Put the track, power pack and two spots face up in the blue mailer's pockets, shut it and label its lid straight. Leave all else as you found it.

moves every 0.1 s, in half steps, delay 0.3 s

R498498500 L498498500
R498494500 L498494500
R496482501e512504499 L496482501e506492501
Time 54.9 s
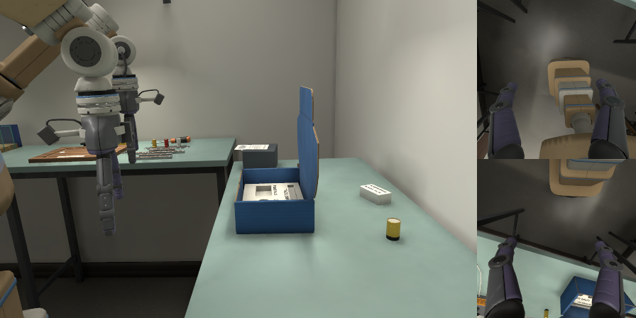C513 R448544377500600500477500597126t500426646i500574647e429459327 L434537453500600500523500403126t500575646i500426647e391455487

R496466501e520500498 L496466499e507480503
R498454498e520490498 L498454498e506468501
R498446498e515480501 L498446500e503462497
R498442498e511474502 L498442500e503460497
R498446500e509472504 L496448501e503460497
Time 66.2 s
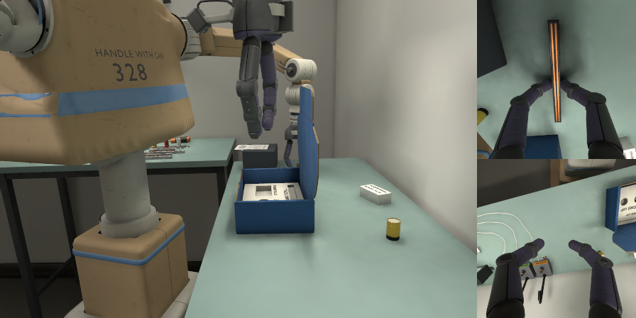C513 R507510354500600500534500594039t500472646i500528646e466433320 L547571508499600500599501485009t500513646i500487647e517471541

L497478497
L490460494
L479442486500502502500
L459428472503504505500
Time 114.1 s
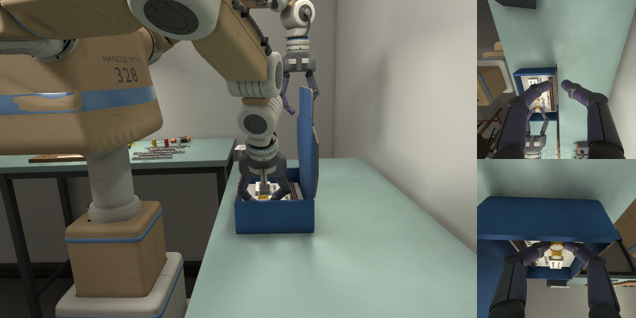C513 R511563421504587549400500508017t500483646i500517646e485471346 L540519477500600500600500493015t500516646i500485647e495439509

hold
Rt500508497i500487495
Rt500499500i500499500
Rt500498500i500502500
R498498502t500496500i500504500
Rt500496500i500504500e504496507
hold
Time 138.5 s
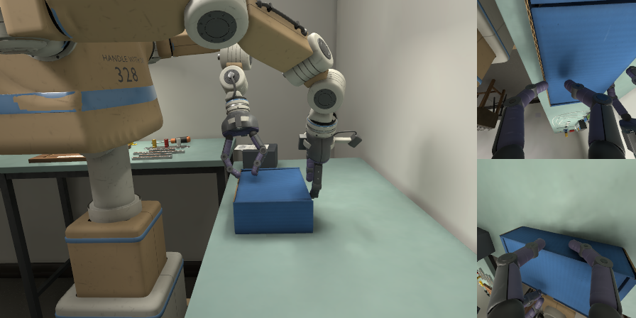C513 R540555434497592540492539409035t500475646i500526647e492465382 L504550449511588454598484493024t500520646i500480646e501464534

R456448524489500494500t500505500i500494500e490460512 L482490625482520455500t500493498i500510497
R468466515491500496500t500505500i500494500 L473496622480524453500t500505502i500495503
R481486506t500505500i500494500 L467504620480524455500
R492494500t500505500i500494500 L463508621480524453500
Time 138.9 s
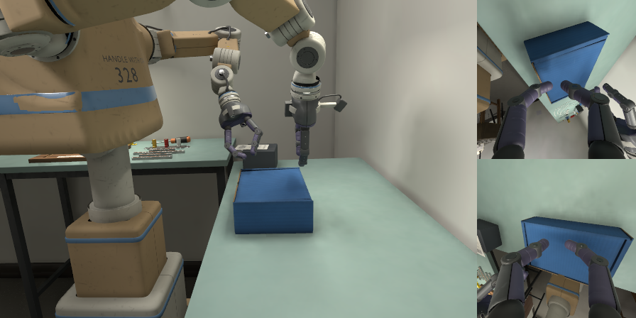C513 R532539439501595532494532405022t500481646i500520647e489452382 L504544472530576442588454486010t500514644i500487644e481472570

Rt500505500i500494500 L460514617478526456500
Rt500506498i500490496 L458520618476526456500i500498500
Rt500501500i500498499 L456526620476524456500
Rt500500501 L458528620477522458500
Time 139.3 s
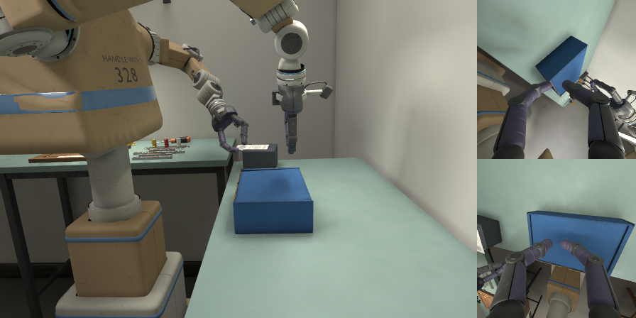C513 R529536441502596529494529404010t500487646i500513647e489450382 L498545497540555427566427481018t500518646i500483647e441476589

Rt500499501i500503502 L466528610480518463500
L476526595483514469500e551546489
L484522575486512474500e554570484
L489516552489510480500e537576482
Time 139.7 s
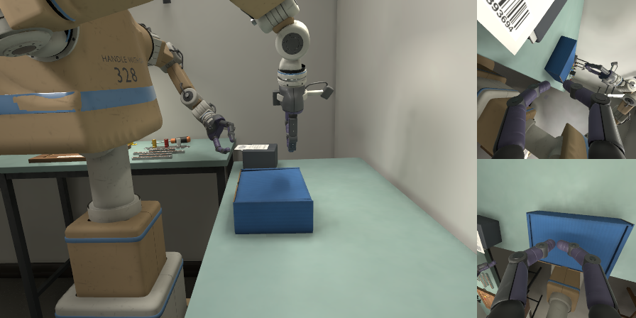C513 R530536441502596529494529404003t500489646i500509646e489451383 L490550521540531414539409486020t500519646i500482647e435476590

L492510528491504488500e519568482
L498506519494500491500e508560482
L501504516494502491500e500564480
L502504518494502491500e489570476
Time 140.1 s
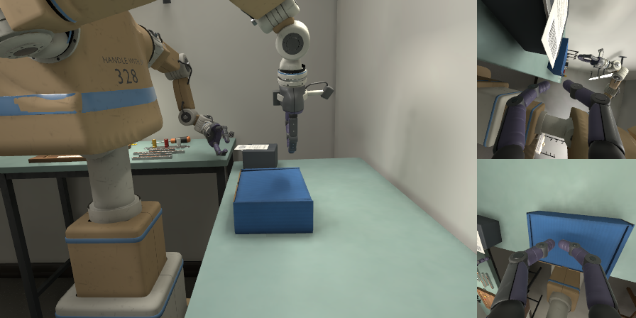C513 R530536441502596529494529404004t500490646i500511647e489450382 L488554536538517409522403491020t500519646i500482647e442488587

L501506516492502491500e474574473
L502506518494500493500e462572474
L505506523496498493500e456568469
L508504529496494491500
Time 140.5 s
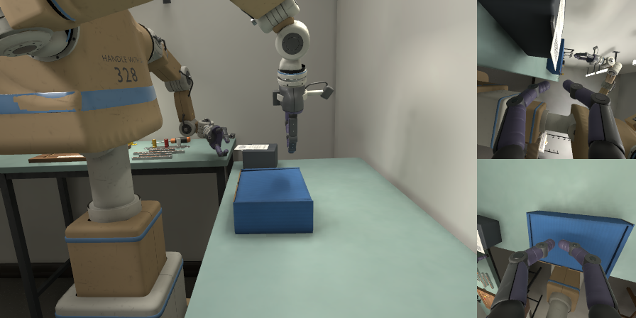C513 R530536441502596529494529404004t500490646i500511647e489451382 L488555540538512408516402494020t500519646i500482647e440501583

L507502523
hold
hold
hold
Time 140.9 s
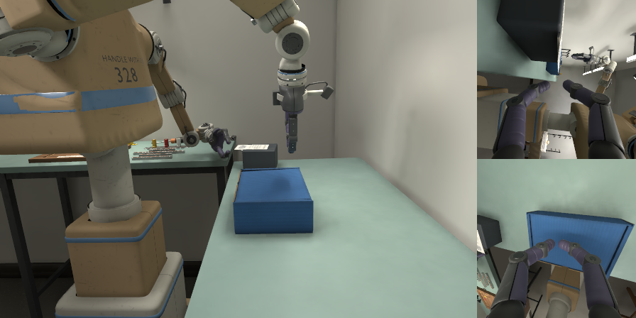C513 R530536441502596529494529404004t500490646i500511647e489450382 L490557546540506408511401498020t500519646i500482647e432512578

hold
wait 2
L499494494
hold
hold
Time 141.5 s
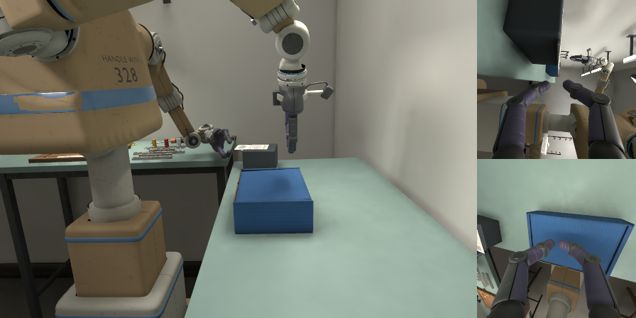C513 R530536441502596529494529404004t500490646i500511647e489450382 L490557547540506409511401498020t500519646i500482647e432512578

hold
L505496493t500496500i500504500
L512496487t500497499i500505498e513496503
L521496483500500498500t500497500i500503500e520488506
L526496480t500497499i500505498e524484507
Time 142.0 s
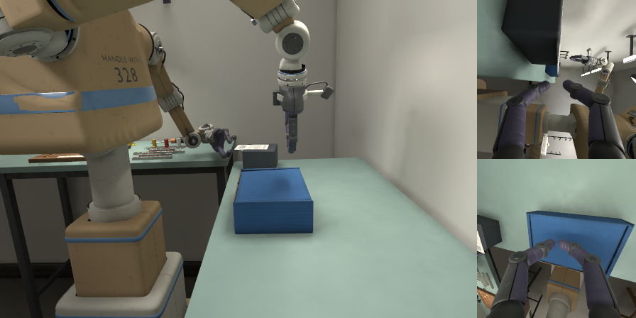C513 R530536441502596529494529404004t500490646i500511647e489450382 L491557546540506409511401498019t500518646i500482647e433512578

L522496481502500500500t500497501i500503501
L517496486t500496501i500503501
L509496492t500497501i500502501
L505496495t500495500i500504500e502498502
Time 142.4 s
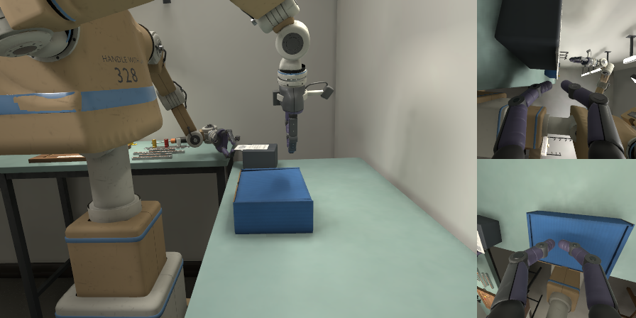C513 R530536441502596529494529404004t500490646i500511647e489451382 L496557543540506409510401498010t500514645i500487645e437509579

L500496498t500494500i500505500e500500500
Lt500494500i500505500e498500500
Li500505500
Lt500497498i500503498
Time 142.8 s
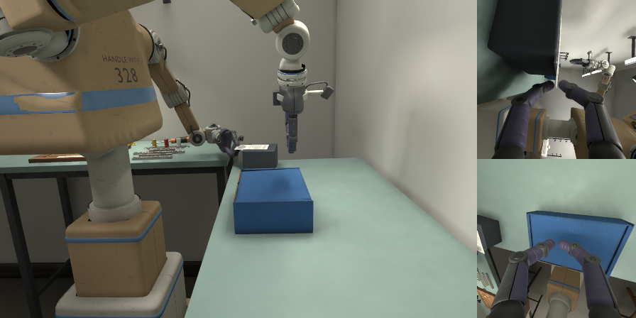C513 R530536441502596529494529404004t500490646i500511647e489450382 L498557542540506409510401498003t500510646i500490647e438508580

Lt500494497i500508496
Lt500491495i500512493
hold
L492496500t500491496i500513494
L486494501
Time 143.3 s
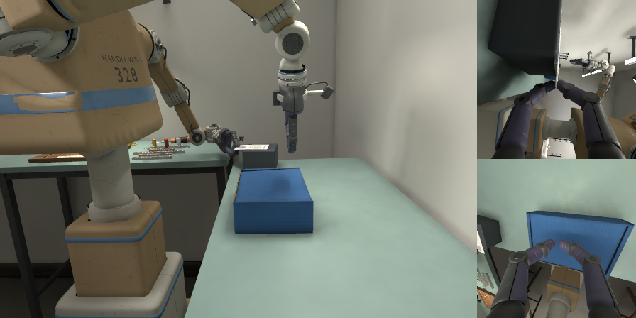C513 R530536441502596529494529404004t500490646i500511647e489450382 L497557542540506409510401498000t500506646i500493646e438508580

L474490504
L462488504
L452486506i500513494e476480513
L460480505e479474515
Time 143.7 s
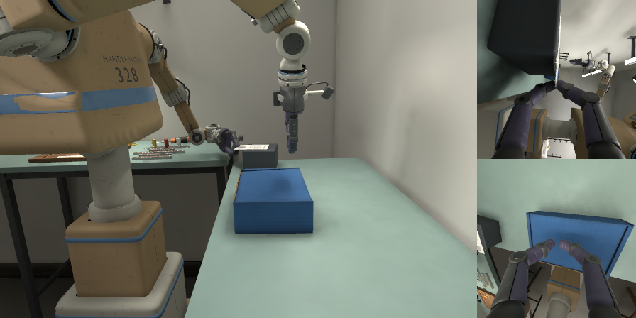C513 R530536441502596529494529404004t500490646i500511647e489450382 L496556542541506409510401498000t500506646i500493647e437507581

L467468501501500504500e489456523
L474458495501500506500e500438527
L486448481502500508500e511418530
L497446460502500508500e518408525
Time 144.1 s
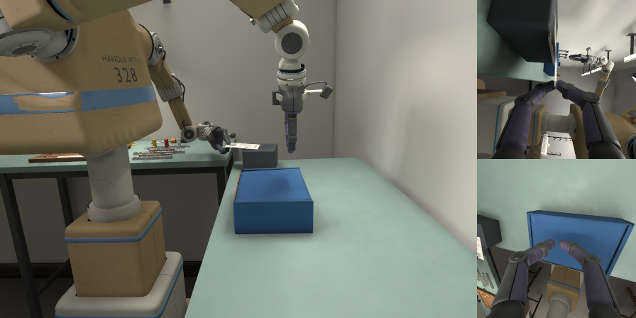C513 R529536441502596529494529404004t500490646i500511647e489450382 L488553544540507409511401497000t500506646i500493646e433500584

L509450428501498506500
L518458404501498506500
L522466385503498505500
L521472379503498505500
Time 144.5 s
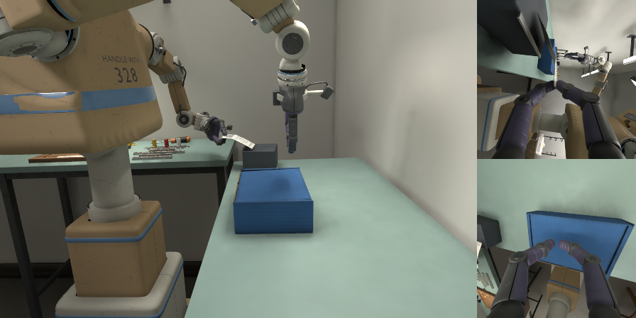C513 R530536441502596529494529404004t500490646i500511647e489450382 L488543537541510409516401497000t500506646i500493646e436482589

L522476373503496505500
L524480372504496507500
L525484372502496508500
L525488372502496510500
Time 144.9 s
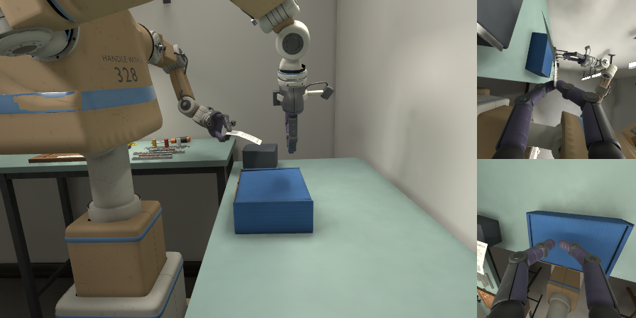C513 R530536441502596529494529404004t500490646i500511647e489450383 L493538509543513411521402496000t500506646i500493646e438477590

L525492372503494512500
L526496374503494512500
L528500373502494510500
L530504373503494512500
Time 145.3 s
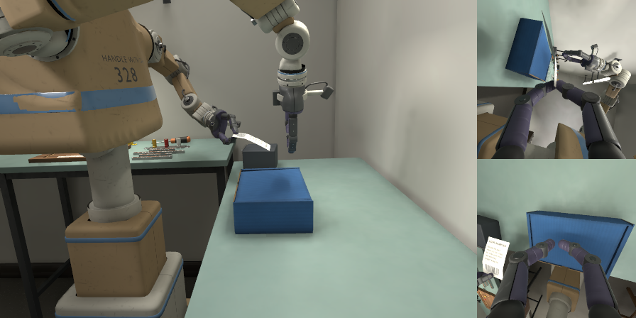C513 R530536441502596529494529404004t500490646i500511647e489450383 L498536487544517412527404496000t500506646i500493646e440491587

L531508370501494512500
L530512375501494512500
R496504499 L526516392501496514500
R492514500 L521520409500496518500
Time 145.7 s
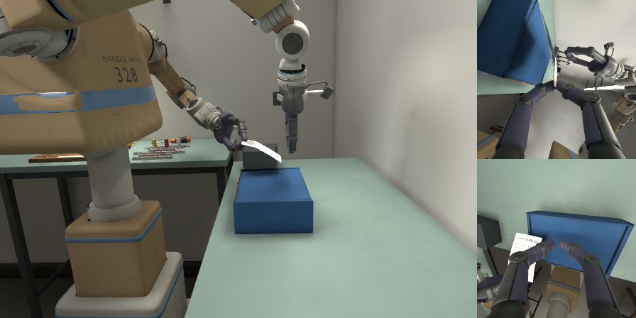C513 R530536441502596529494529404004t500490646i500511647e489450383 L504538461546521414534406496000t500506646i500493646e449515573

R489528498 L510526441501496522500
R487540499 L501528465502498526500
R485546499 L495524485502498526500
R485544499 L495520495501500524500
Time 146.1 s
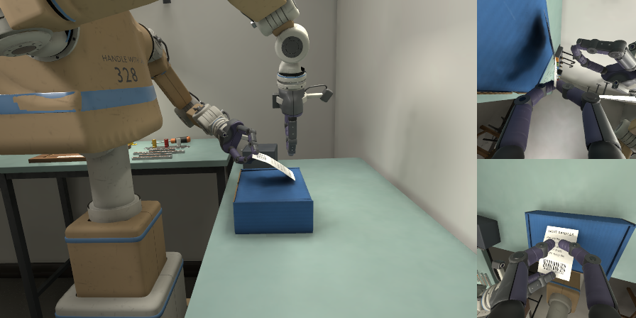C513 R529539441502596529494529404004t500490646i500511647e489452383 L508543443545526415545411497000t500506646i500493646e457526557

R487534499 L493514497502500518500
R491522498 L496508499502500510500
hold
R496502499 L498500498500500502500
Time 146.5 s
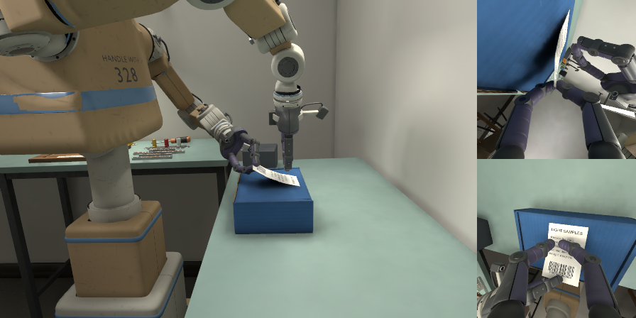C513 R527548441502596529494529404004t500490646i500511647e491458382 L507548442541534415559420496000t500506646i500493646e459526555

hold
hold
hold
hold
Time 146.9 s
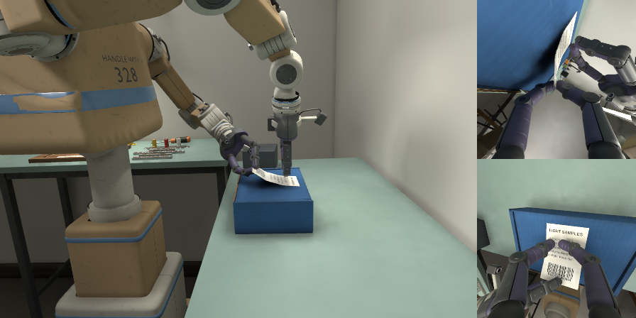C513 R526550441502596529494529404004t500490646i500511647e491459382 L507548442540535415561421496000t500506646i500493646e460526555

hold
R499496496 L496500499
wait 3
R502510498500502500500 L498496500500502500500
R503524495500504500500 L498496502500504500500
